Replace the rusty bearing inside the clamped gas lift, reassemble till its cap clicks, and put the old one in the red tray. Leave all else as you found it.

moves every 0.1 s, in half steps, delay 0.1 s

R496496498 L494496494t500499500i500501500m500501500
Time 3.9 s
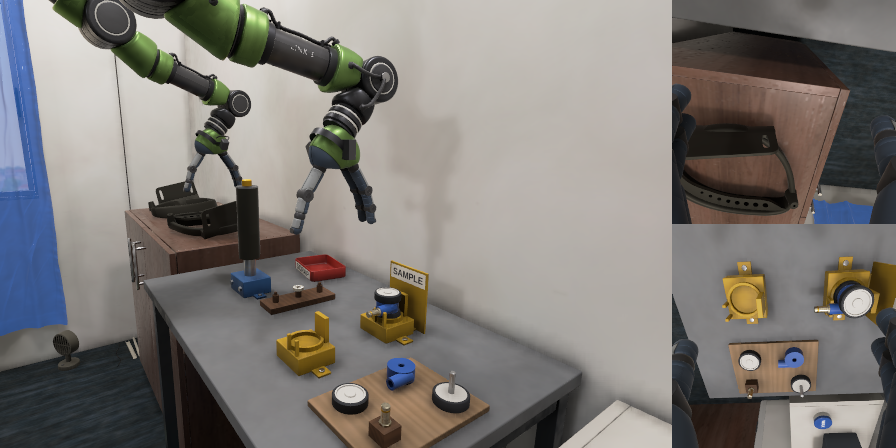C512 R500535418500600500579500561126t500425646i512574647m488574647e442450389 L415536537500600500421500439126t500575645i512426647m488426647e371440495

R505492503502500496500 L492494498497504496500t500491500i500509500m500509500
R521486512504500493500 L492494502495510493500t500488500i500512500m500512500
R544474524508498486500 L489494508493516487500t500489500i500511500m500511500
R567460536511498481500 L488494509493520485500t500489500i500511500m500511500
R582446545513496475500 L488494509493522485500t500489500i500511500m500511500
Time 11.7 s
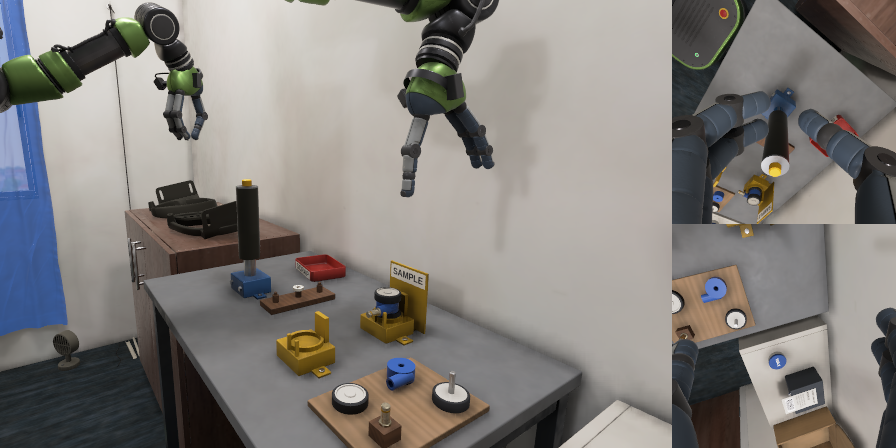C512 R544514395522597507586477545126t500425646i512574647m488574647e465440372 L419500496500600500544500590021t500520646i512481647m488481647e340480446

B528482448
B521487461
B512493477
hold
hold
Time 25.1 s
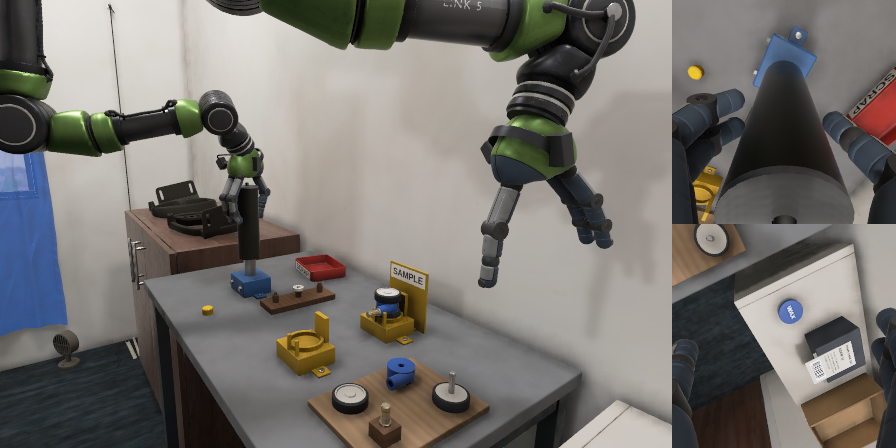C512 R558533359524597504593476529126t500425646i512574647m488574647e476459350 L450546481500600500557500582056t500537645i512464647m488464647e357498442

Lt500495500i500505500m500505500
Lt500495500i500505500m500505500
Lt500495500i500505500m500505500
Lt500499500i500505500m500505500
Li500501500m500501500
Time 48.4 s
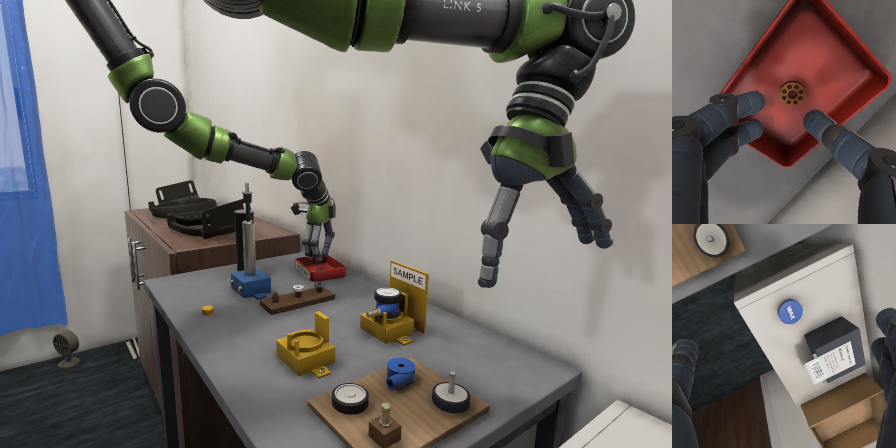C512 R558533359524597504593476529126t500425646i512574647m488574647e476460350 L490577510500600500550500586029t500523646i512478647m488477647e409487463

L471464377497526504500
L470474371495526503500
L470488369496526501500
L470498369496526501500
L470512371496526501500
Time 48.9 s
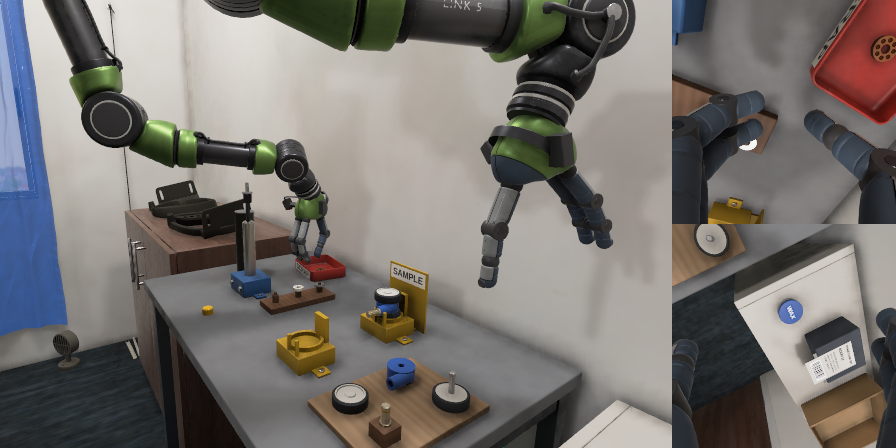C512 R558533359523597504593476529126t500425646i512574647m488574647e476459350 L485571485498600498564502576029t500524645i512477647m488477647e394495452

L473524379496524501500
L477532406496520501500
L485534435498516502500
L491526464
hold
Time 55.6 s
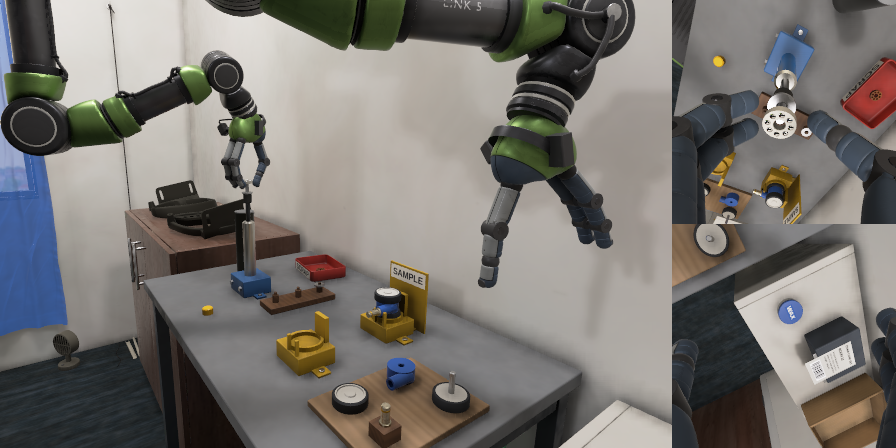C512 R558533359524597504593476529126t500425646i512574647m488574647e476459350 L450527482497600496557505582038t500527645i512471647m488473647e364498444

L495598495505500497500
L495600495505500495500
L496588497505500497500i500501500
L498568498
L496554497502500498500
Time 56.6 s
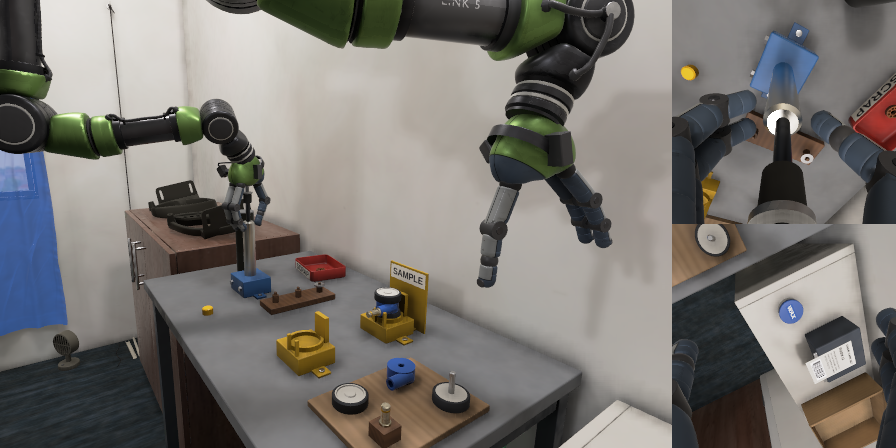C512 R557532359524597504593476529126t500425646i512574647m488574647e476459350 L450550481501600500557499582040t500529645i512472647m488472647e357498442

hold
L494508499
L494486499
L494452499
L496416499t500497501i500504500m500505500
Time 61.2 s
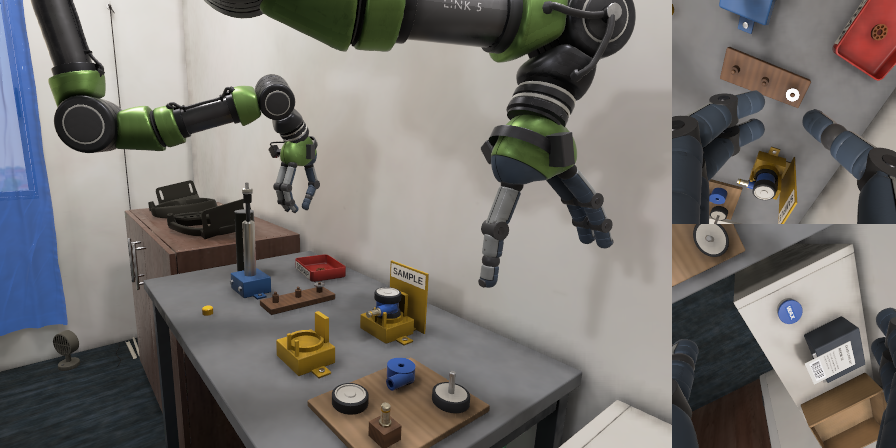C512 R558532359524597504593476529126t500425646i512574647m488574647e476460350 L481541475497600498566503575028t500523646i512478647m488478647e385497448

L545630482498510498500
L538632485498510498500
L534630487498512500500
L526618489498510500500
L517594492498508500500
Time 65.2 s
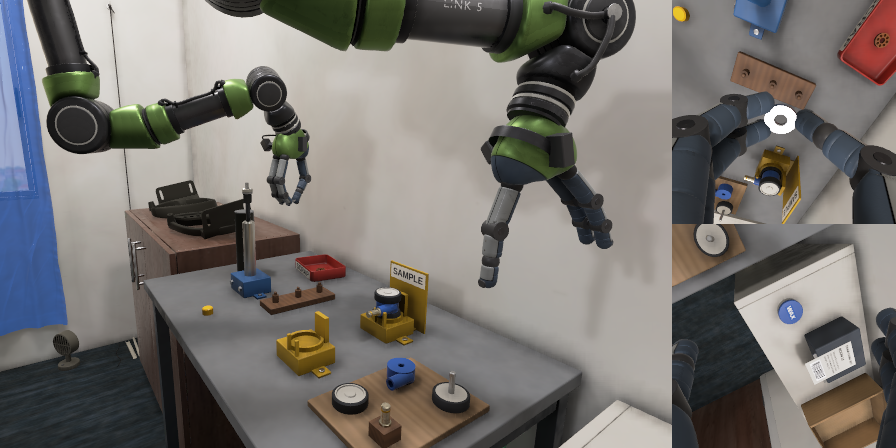C512 R558533359523597504593476529126t500425646i512574647m488574647e476459350 L474532476498600497563504577015t500516645i512484647m488484646e382498448

L387424529500490502500
L387458527500490500500
L400488524500492500500
L431512517
L462522509500496502500
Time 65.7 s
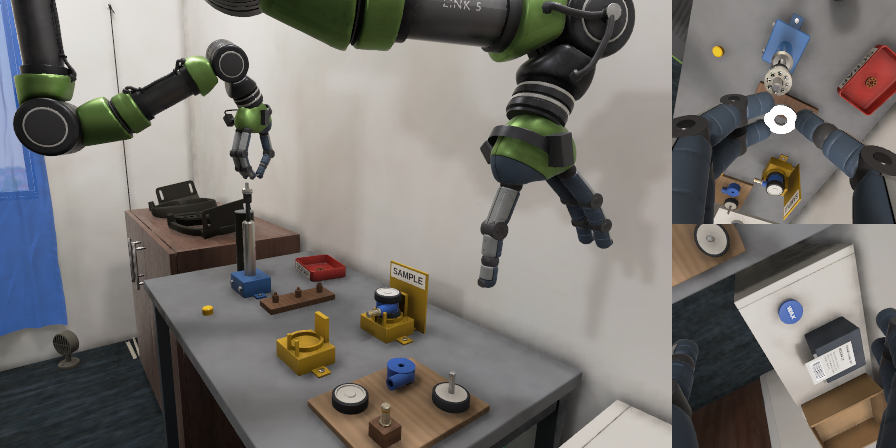C512 R558532359524597504593476529126t500425646i512574647m488574647e476459350 L453521481498600497558504581015t500516645i512484647m488484646e369498445

L486520502
hold
hold
hold
hold
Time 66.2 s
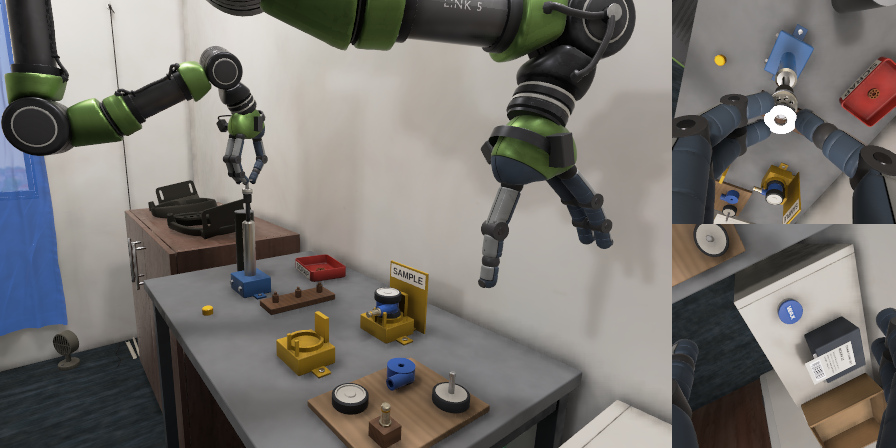C512 R558533359523597504593476529126t500425646i512574647m488574647e476459350 L450524482497600496557504582015t500516645i512484647m488484646e364498444

L496500501
L498502502
L498504502
L498506500
L498506500
L498506500
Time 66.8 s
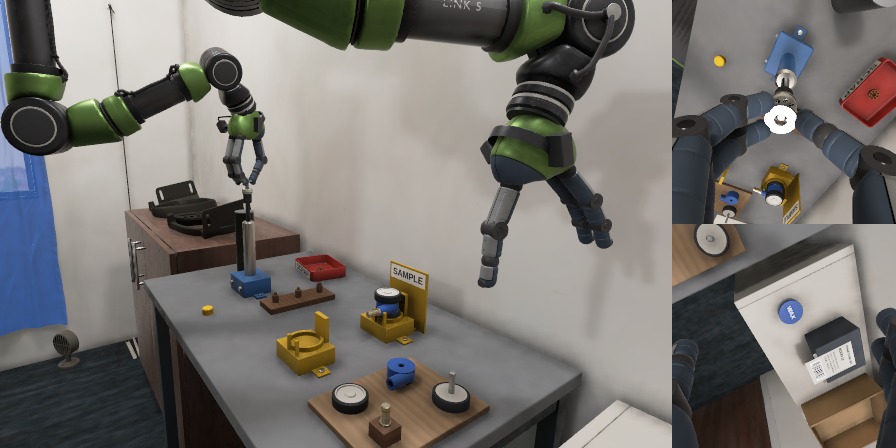C512 R558533359524597504593476529126t500425646i512574647m488574647e476459350 L450525482497600496557504582015t500516645i512484647m488484646e364498444

L498504500
hold
hold
hold
L498502500
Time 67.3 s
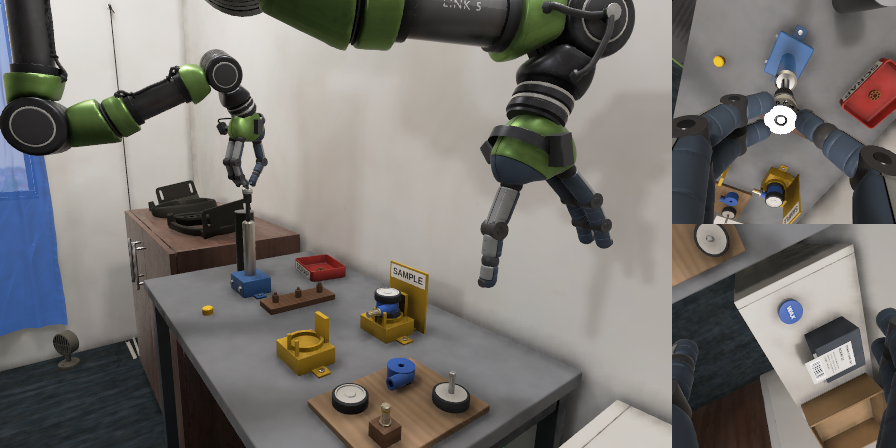C512 R558533359524597504593476529126t500425646i512574647m488574647e476459350 L450526482497600496557504582015t500516645i512484647m488484646e364498443

L498504500
L498506500
L498508500
L498510500
L498510500t500495498i500505498m500505498
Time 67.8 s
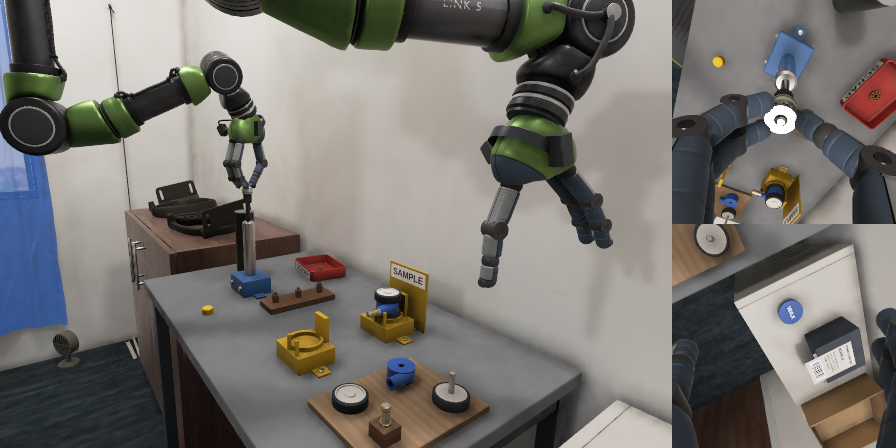C512 R558533359524597504593476529126t500425646i512574647m488574647e476459350 L450527482497600496557504582015t500516645i512484647m488484646e364498443

L498508500t500498500i500502500m500502500
Lt500501500i500499500m500499500
Lt500502500i500498500m500498500
Lt500503500i500496500m500496500
Lt500504500i500495500m500495500
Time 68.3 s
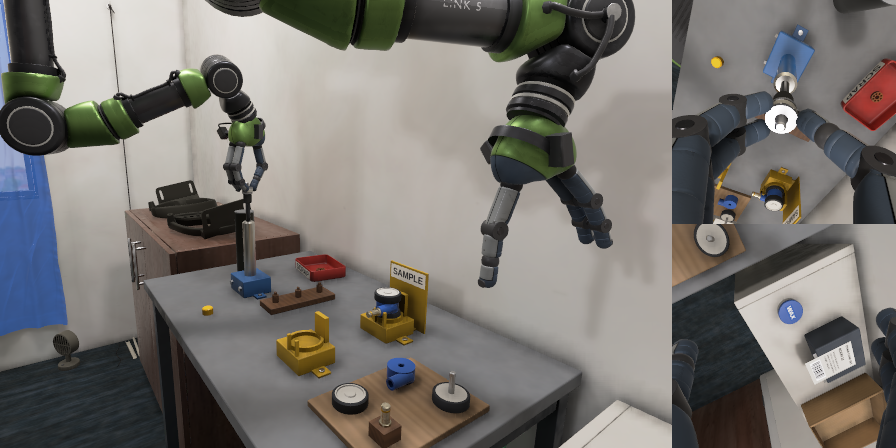C512 R558533359524597504593476529126t500425646i512574647m488574647e476459350 L450529482497600496557504582018t500518646i512483647m488482647e363498443

Lt500504500
Lm500498500
hold
hold
L498496500t500504500i500496500m500497500
L498488500t500512500i500488500m500488500
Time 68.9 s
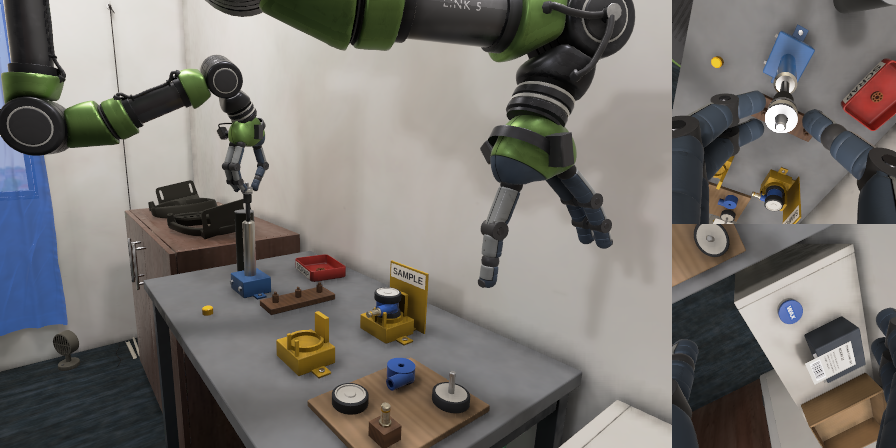C512 R558533359524597504593476529126t500425646i512574647m488574647e476459350 L450529482497600496557504582027t500523646i512478647m488478647e363498443

L498476500t500517500i500483500m500484500
L498464500
L494458501
L476462511500496500500
L453472522502490500500
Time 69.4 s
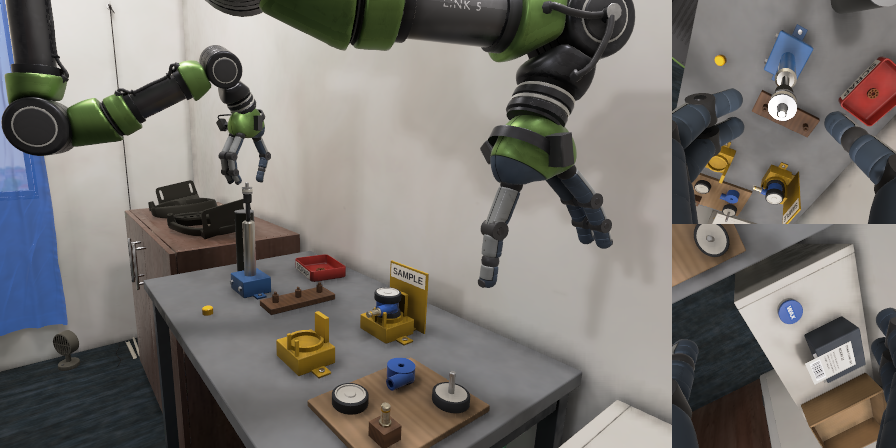C512 R558533359524597504593476529126t500425646i512574647m488574647e476459350 L450523482498600496557504582061t500540646i512462647m488462647e365498444

L429486543502484498500m500499500
L417500561502478498500
L422522580502476498500
L439544590502474500500
L464564596504474501500
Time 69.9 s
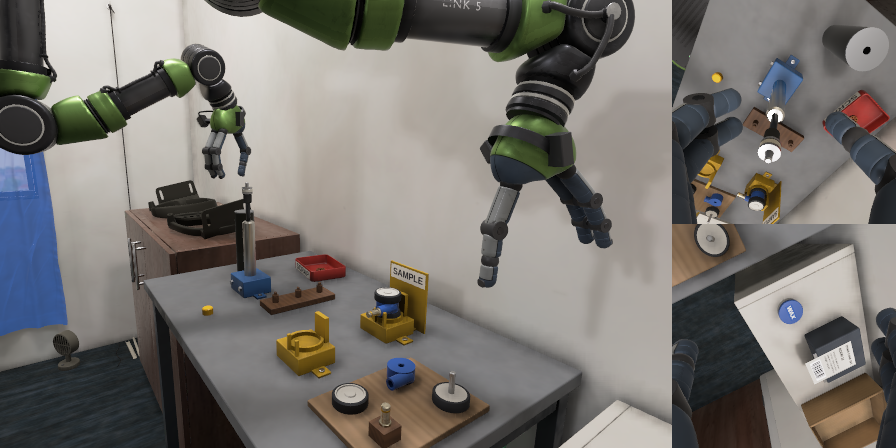C512 R558532359524597504593476529126t500425646i512574647m488574647e476459350 L437522493499600497546503589062t500540646i512461647m488461647e359498440

L488574597504474501500
L511580594504474499500
L527578585504476499500
L531564567504480499500
L528548548504484499500
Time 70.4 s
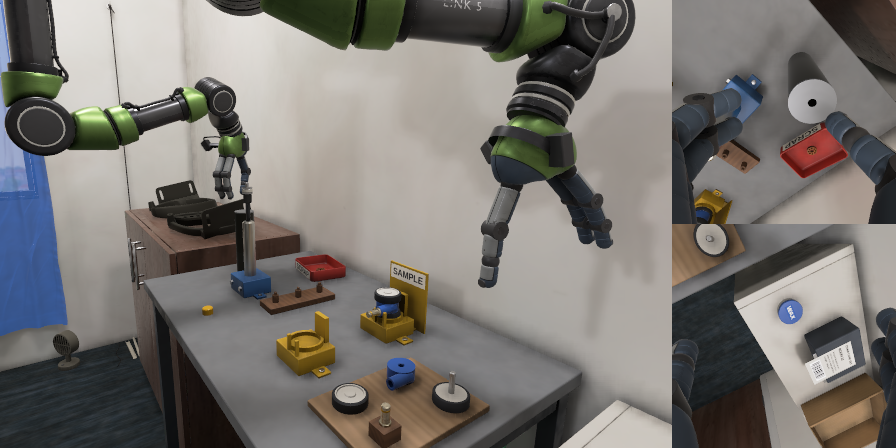C512 R558533359524597504593476529126t500425646i512574647m488574647e476459350 L437538511499600498529502596062t500540646i512461647m488461647e364498441

L518528529
hold
hold
hold
hold
L498516500
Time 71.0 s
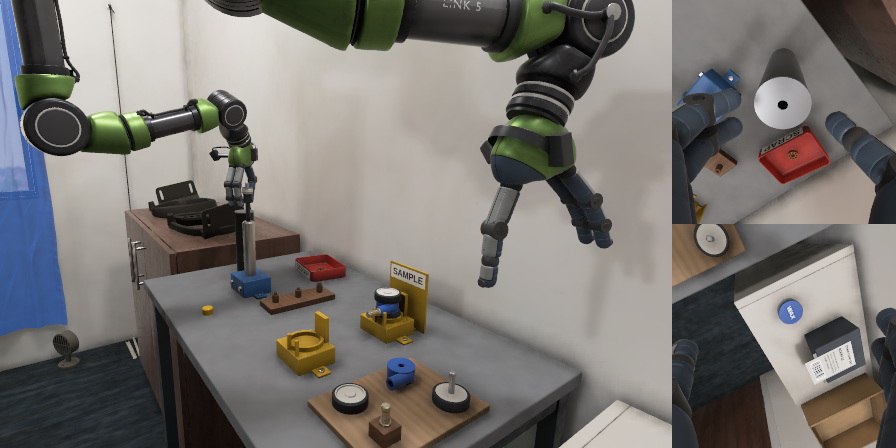C512 R558533359524597504593476529126t500425646i512574647m488574647e476459350 L440542516500600500524500597062t500540646i512461647m488461647e369498445

L498536498
L498562498
L498582498
L498594500
L498596500
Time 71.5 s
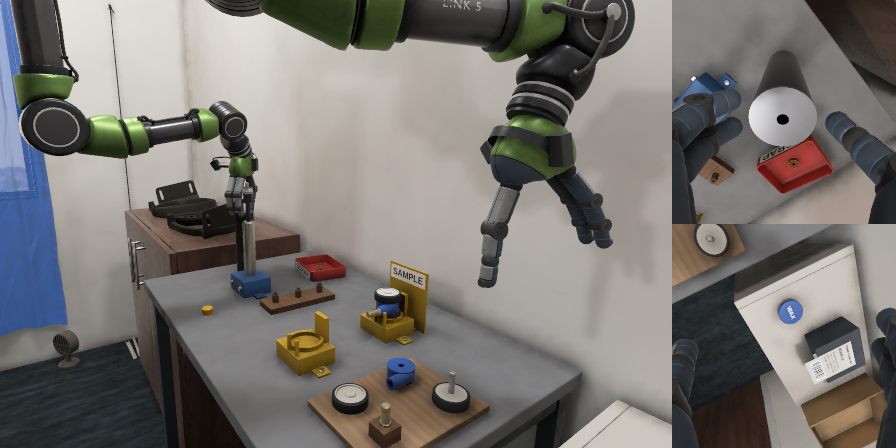C512 R558533359524597504593476529126t500425646i512574647m488574647e476459350 L440551516500600500524500597062t500540646i512461647m488461647e368498445

L498582500
L498562500
L498536498
hold
hold
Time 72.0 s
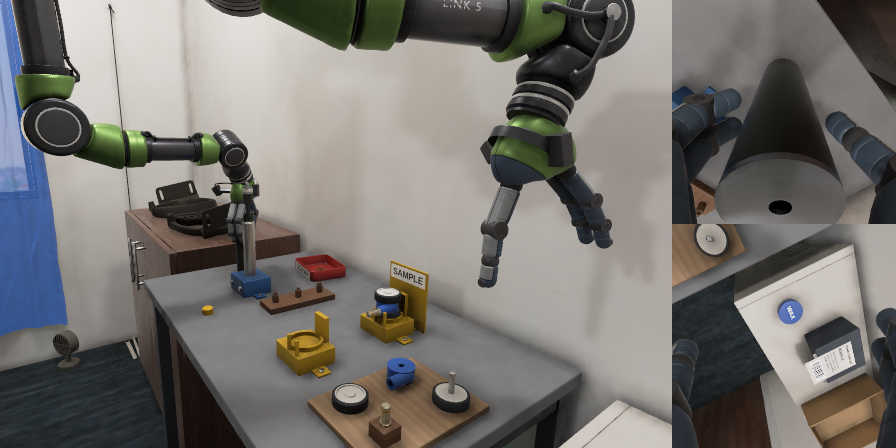C512 R558533359524597504593476529126t500425646i512574647m488574647e476459350 L440566516500600500524500597062t500540646i512461647m488461647e369498445

Lt500496500i500504500m500504500
Lt500495500i500505500m500505500
Lt500495500i500505500m500505500
Lt500495500i500505500m500505500
Lt500495500i500505500m500505500
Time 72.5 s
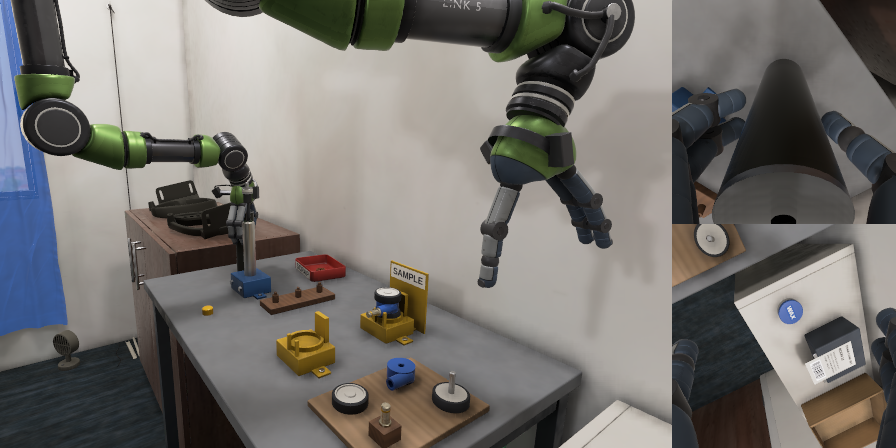C512 R558533359524597504593476529126t500425646i512574647m488574647e476459350 L440567516500600500524500597054t500536646i512465647m488465647e369498445

Lt500495500i500506500m500505500
Lt500495500i500506500m500505500
Lt500499500i500506500m500505500
Lt500498499i500502499m500501499
Lt500492498i500506498m500505499
Lt500485496i500510497m500509497
Lt500482495i500513497m500513497
L498496500i500513497
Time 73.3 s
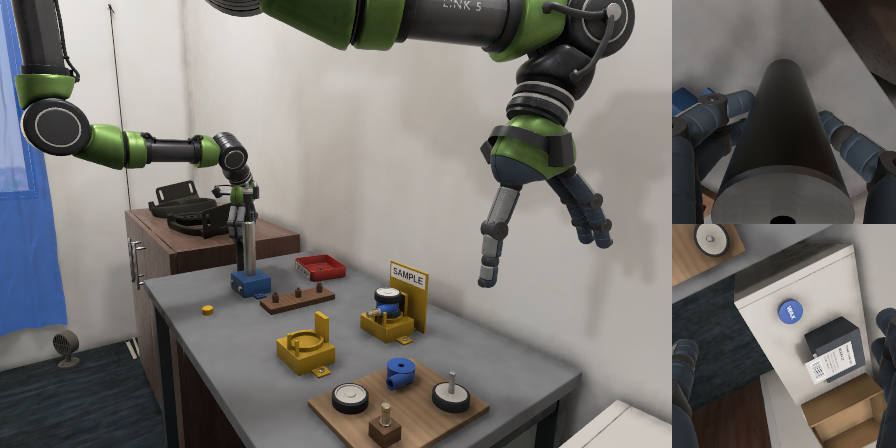C512 R558533359524597504593476529126t500425646i512574647m488574647e476459350 L440567516500600500524500597041t500530645i512471647m488472646e369498445

L498480500
L498460498i500514497
L501426492500504500500
L503398482500510500500
L506376473500516500500
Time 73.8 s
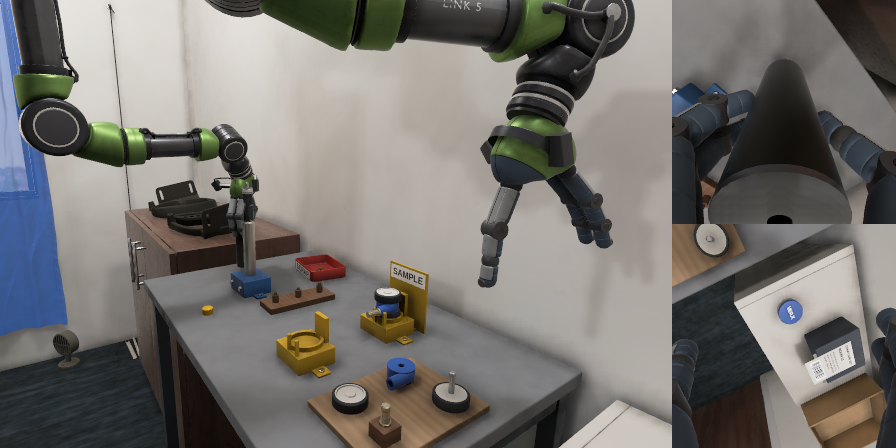C512 R558533359524597504593476529126t500425646i512574647m488574647e476459350 L440558515500600500526500597041t500530645i512471647m488472646e368498444

L506368469500518500500
L507366465500518500500
L510366461498518500500
L510368457498518500500
L510370455498518500500
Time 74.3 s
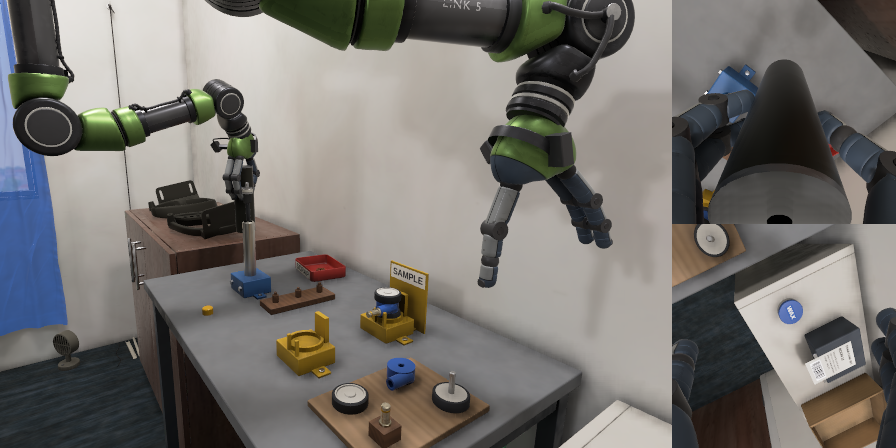C512 R558533359524597504593476529126t500425646i512574647m488574647e476459350 L442534509500600500537500593041t500530645i512471647m488472646e367498443

L511372449500518500500
L514374445500518500500
L517378436500518500500
L518386428498518500500
L522406418498518500500
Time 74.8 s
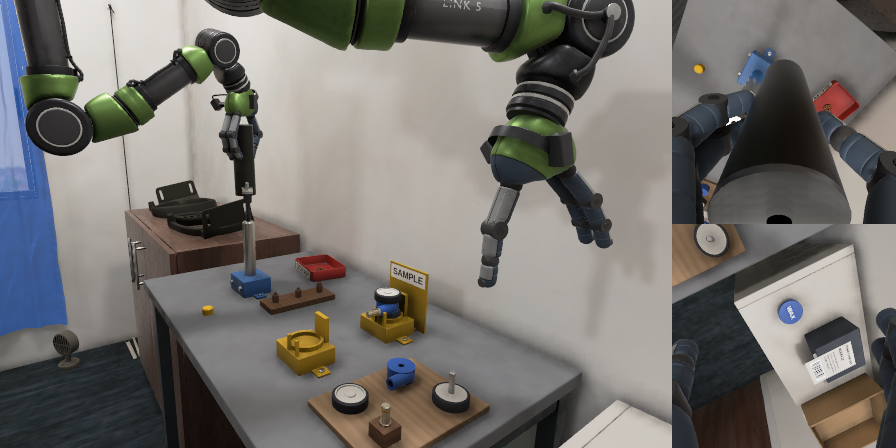C512 R558533359524597504593476529126t500425646i512574647m488574647e476459350 L446507497500600500549499587041t500530645i512471647m488472646e372498447

L522430414498516500500
L521462422500512502500
L515488435500510502500
L508500459
hold
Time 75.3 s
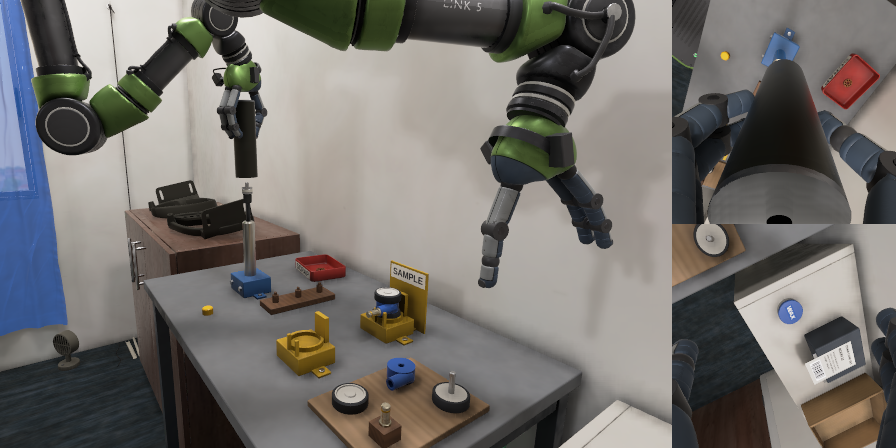C512 R558533359524597504593476529126t500425646i512574647m488574647e476459350 L450499483500600500556500583041t500530645i512471647m488472646e376498448

hold
L498498498
hold
hold
hold
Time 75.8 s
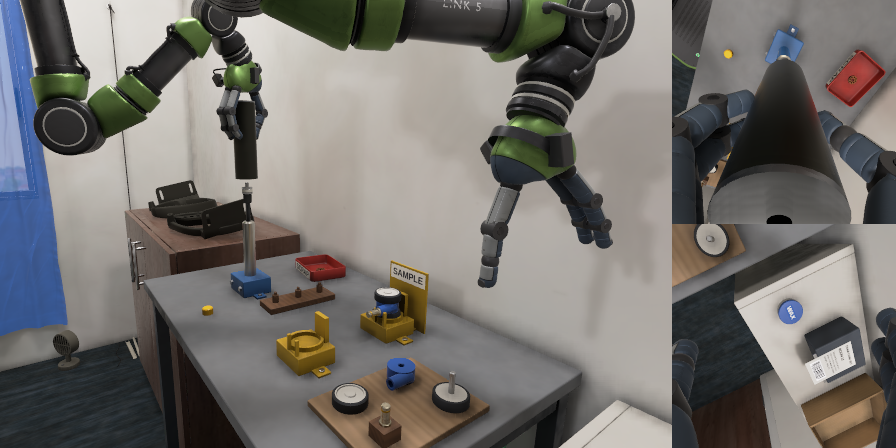C512 R558533359524597504593476529126t500425646i512574647m488574647e476459350 L450500481499600500557500582041t500530645i512471647m488472646e376498447

L496516499
L496536499
L494560499
L496576499
L496590499
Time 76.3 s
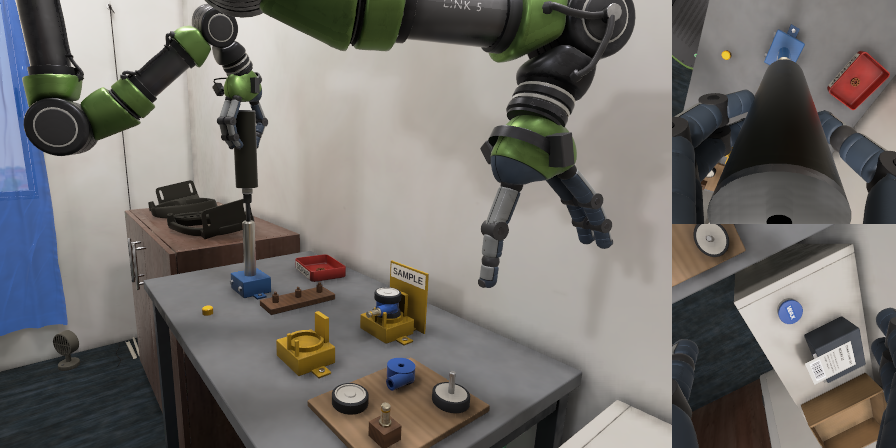C512 R558533359524597504593476529126t500425646i512574647m488574647e476459350 L450508481499600500557500582041t500530645i512471647m488472646e370498446

L498602500
L498608500
L498610500
L498604500
L498594500500500498500
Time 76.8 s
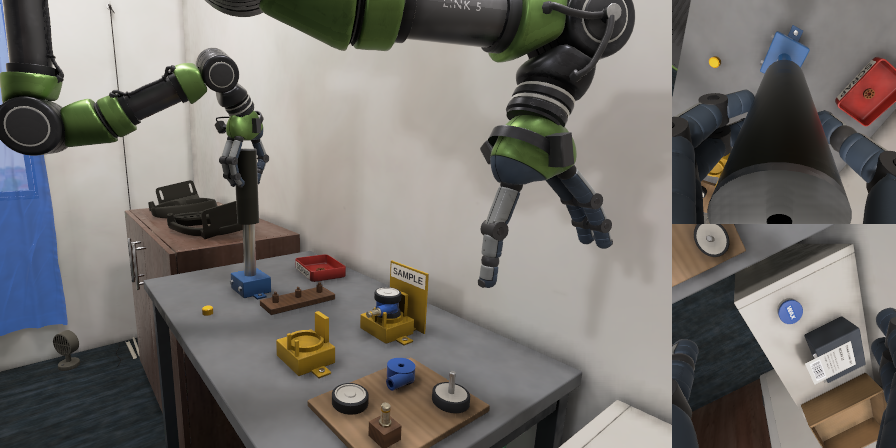C512 R558533359524597504593476529126t500425646i512574647m488574647e476459350 L450527481499600500557501582041t500530645i512471647m488472646e362498443

L496576499
L496554499
L498540500
L498532500
L498530498
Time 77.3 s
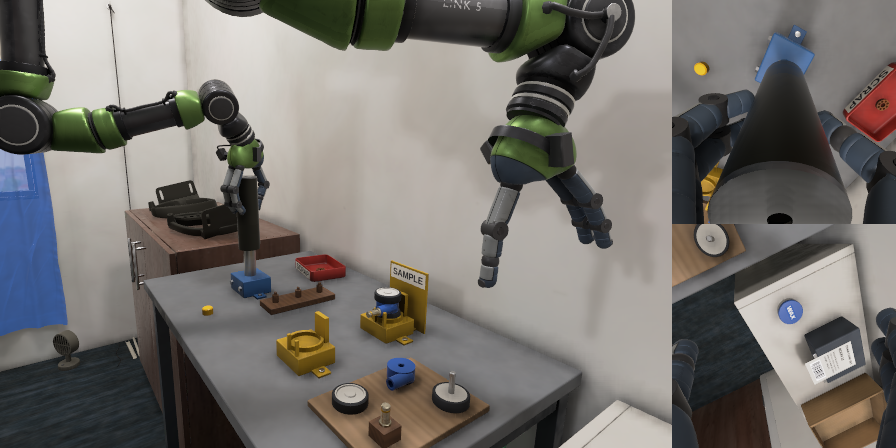C512 R558533359524597504593476529126t500425646i512574647m488574647e476459350 L450542481500600500557500582041t500530645i512471647m488472646e358498442

L498528498t500488497i500511497m500510497
L498520500t500496499i500504499m500503499
Lt500501500i500499500m500499500
Lt500502500i500498500m500498500
Lt500503500i500497500m500497500
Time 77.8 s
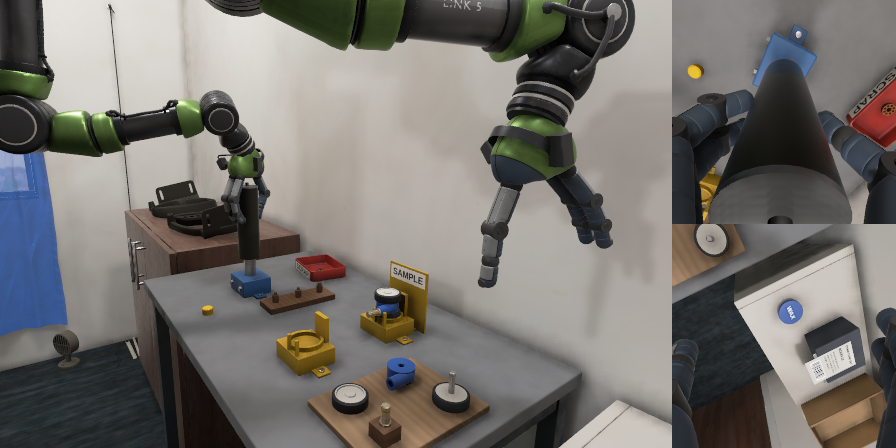C512 R558533359524597504593476529126t500425646i512574647m488574647e476459350 L450546481500600500557500582044t500531645i512469647m488470646e357498442

Lt500504500i500496500m500496500
Lt500508500i500492500m500491500
hold
Lm500495500
hold
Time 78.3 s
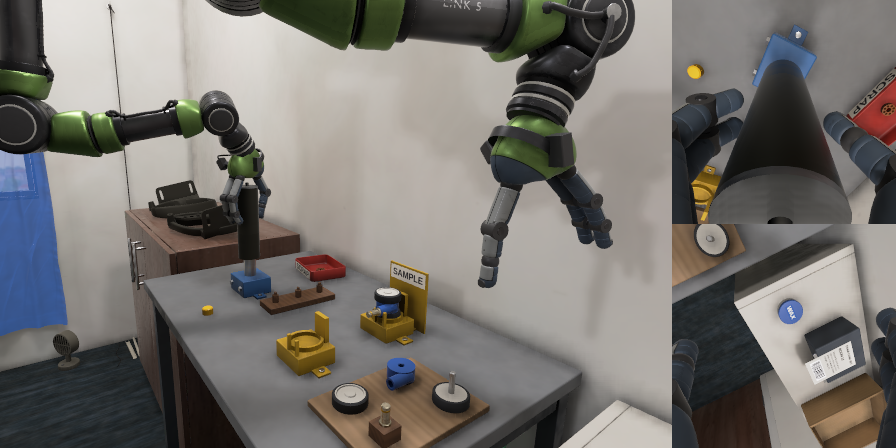C512 R558533359524597504593476529126t500425646i512574647m488574647e476459350 L450546481500600500557500582060t500539645i512462647m488462647e357498442

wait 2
L498478500
L498452500
L498416500
L498392500
L498384500
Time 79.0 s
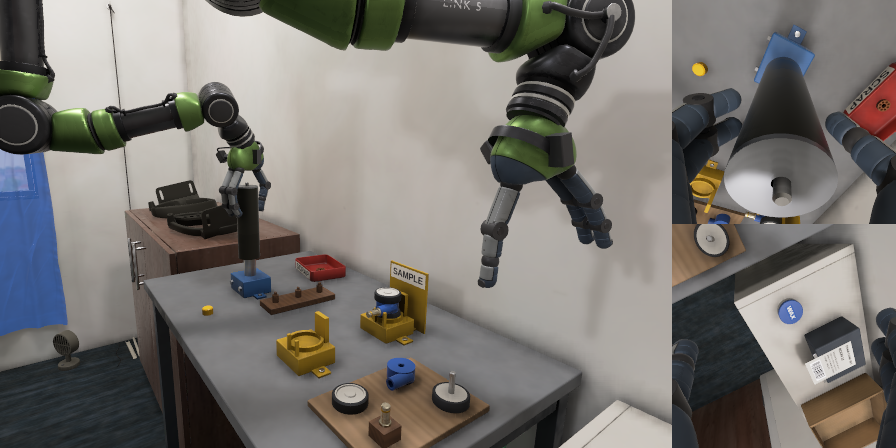C512 R558533359524597504593476529126t500425646i512574647m488574647e476459350 L450540481500600500557500582062t500540645i512461647m488461647e358498442

L501390496t500496501i500504500m500504500
L512412484500504500500t500488501i500512500m500512500
L525436465498506502500t500488500i500512500m500512500
L528468441498510502500t500488500i500512500m500512500
L521496422498512502500t500497499i500503499m500502499
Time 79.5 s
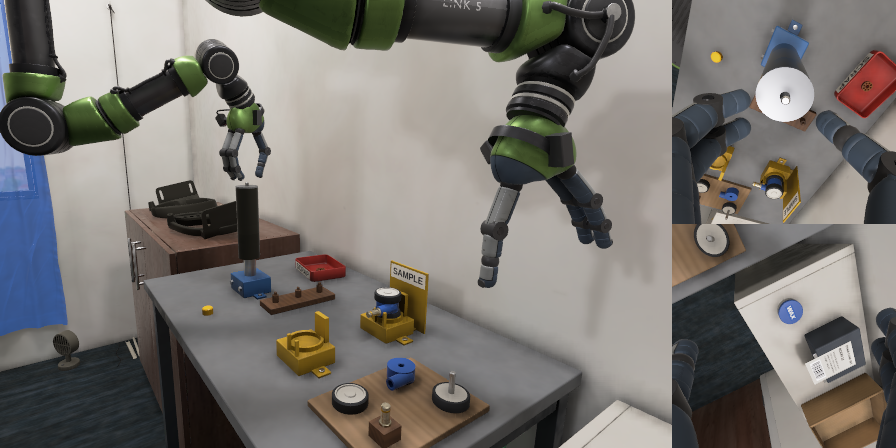C512 R558533359524597504593476529126t500425646i512574647m488574647e476459350 L452520479500600500558500581044t500531646i512469647m488470647e365498444

L503532409498514500500t500492498i500506499m500506499
L485562403498514500500t500498500i500502500m500501500
L470586409498516500500t500493498i500506499m500506499
L461600418498516502500t500500501i500502500m500502501
L455612433498516502500t500496499i500503499m500503499
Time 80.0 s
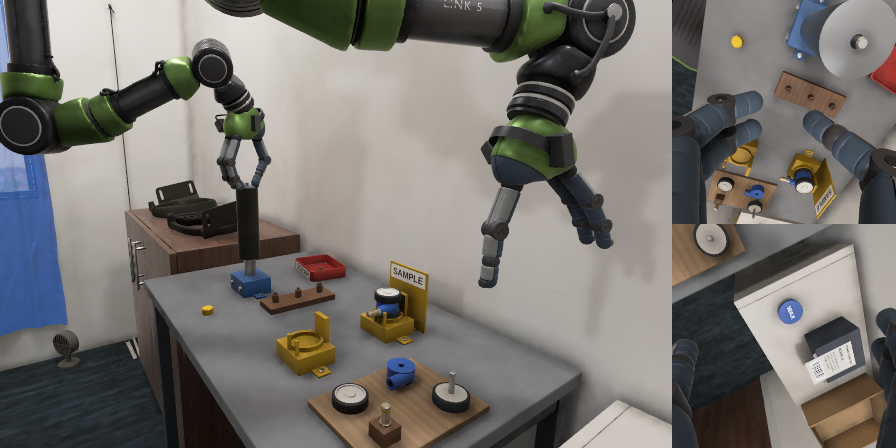C512 R558533359524597504593476529126t500425646i512574647m488574647e476459350 L452529460499600499566501575026t500521644i512478646m488478646e356498445

L453618443498516502500t500502501i500499500m500499500
L454624455498516502500i500499501m500499501
L453626463498518500500i500499501m500499501
L453628475498518500500
L452630483498516500500
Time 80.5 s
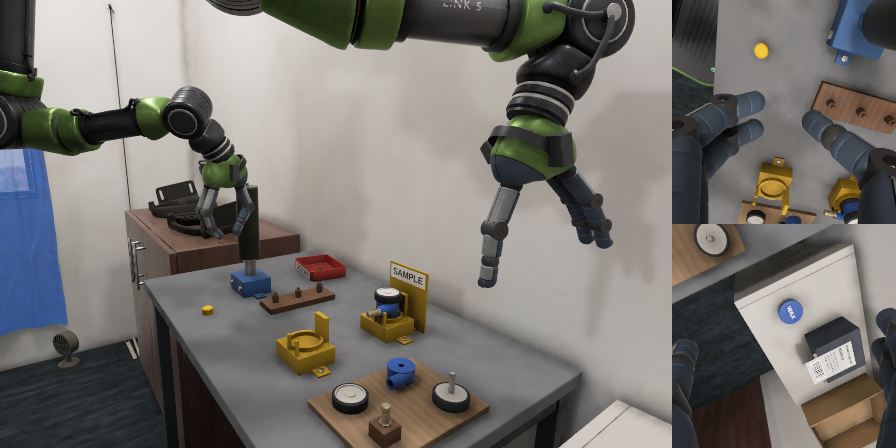C512 R558533359524597504593476529126t500425646i512574647m488574647e476459350 L444550450497600499574503568028t500522645i512478647m488478647e346496447

L455630492498516500500
L458626498498516502500
L465604501498514500500
L473580502498510500500
L484548502
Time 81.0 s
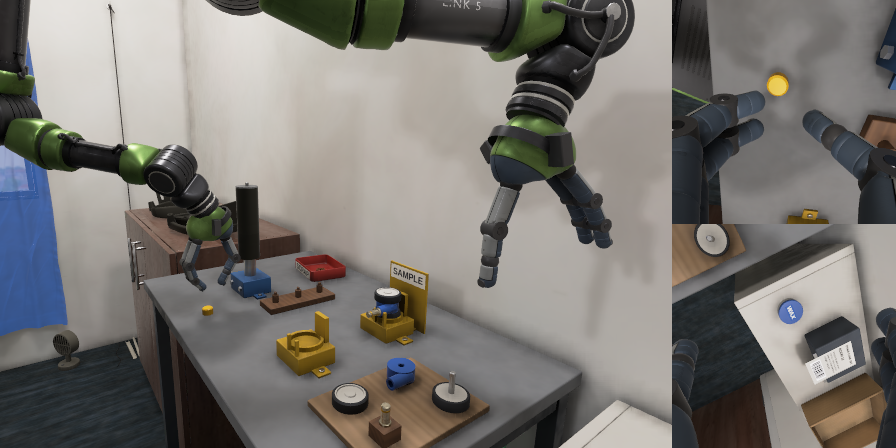C512 R558533359524597504593476529126t500425646i512574647m488574647e476459350 L436578449497600498581504558028t500523645i512478647m488478647e341494448

hold
hold
hold
hold
L498510500
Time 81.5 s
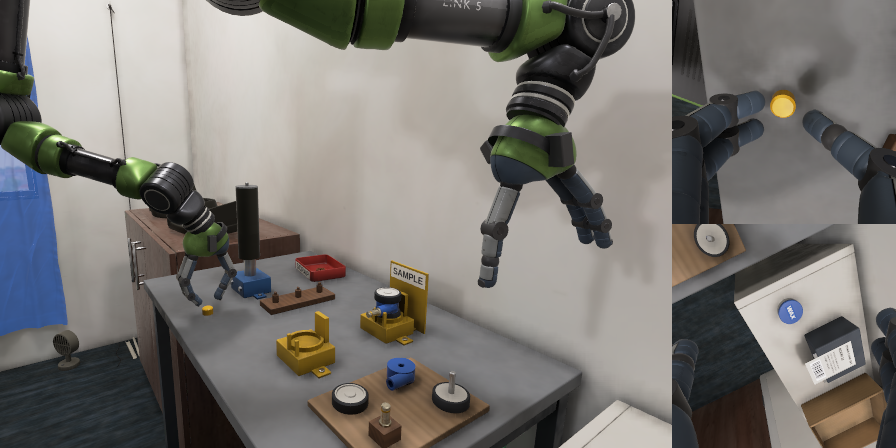C512 R558533359524597504593476529126t500425646i512574647m488574647e476459350 L434582449497600498582504557028t500523645i512478647m488478647e341494448

L498522500
L498532498
L498534498
L500524500
hold
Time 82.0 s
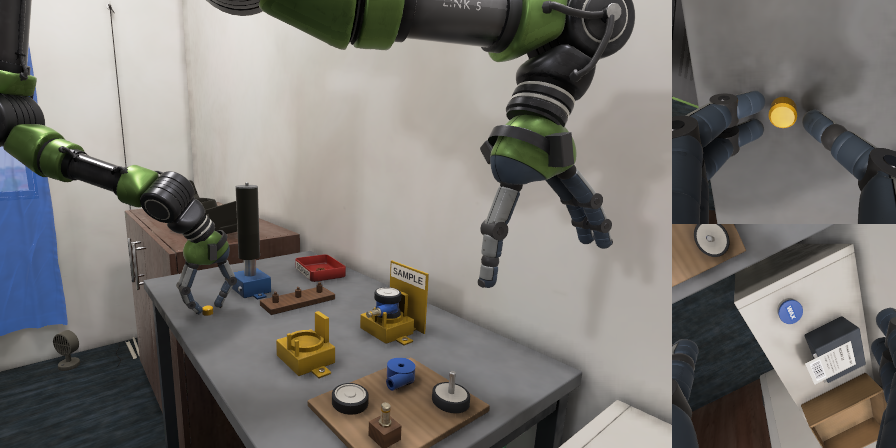C512 R558533359524597504593476529126t500425646i512574647m488574647e476459350 L434587449497600498582504557028t500523645i512478647m488478647e343495448

L498504500
Lt500497500i500504500m500504500
Lt500496500i500505500m500505500
Lt500496500i500505500m500505500
Lt500496500i500505500m500505500
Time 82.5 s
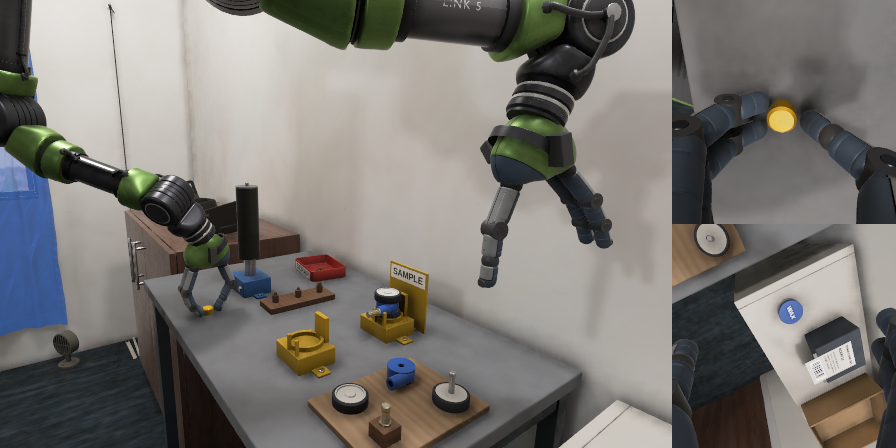C512 R558533359524597504593476529126t500425646i512574647m488574647e476459350 L434588449497600498582504557020t500519645i512482647m488482647e344495448

Lt500496500i500505500m500505500
Lt500496500i500505500m500505500
Lt500501500i500503500m500501500
Lt500497499i500503499m500502499
Lt500494498i500505498m500505498
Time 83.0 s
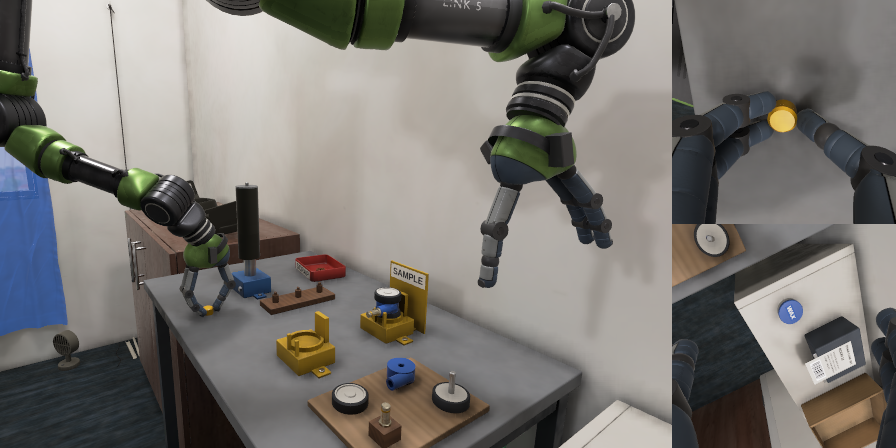C512 R558533359524597504593476529126t500425646i512574647m488574647e476459350 L434588449497600498582504557015t500518645i512486647m488485647e343495448

Lt500493498i500504498
L498498500t500493497i500505498m500505498
L498486500t500493498
L502468500
L515438496500496500500t500494498
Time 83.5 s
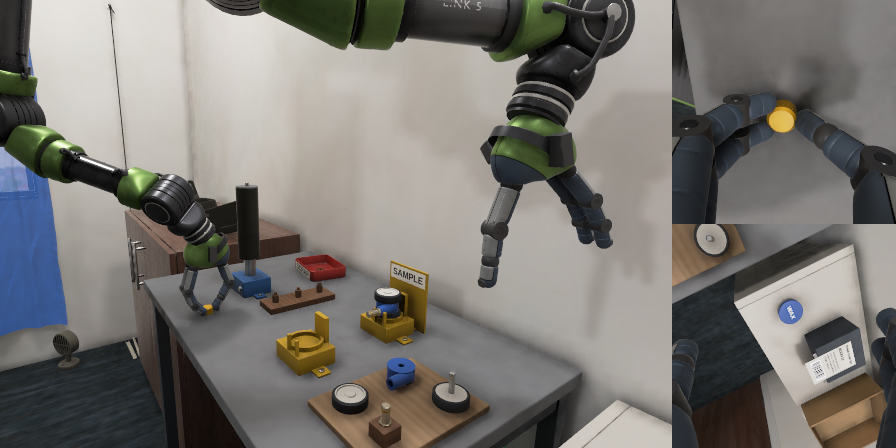C512 R558533359524597504593476529126t500425646i512574647m488574647e476459350 L434587449497600498582504557013t500516645i512486647m488486647e343495448

L531412494500492500500
L543392496500486500500
L548378501500484502500
L547372511498482502500
L546368521498482502500
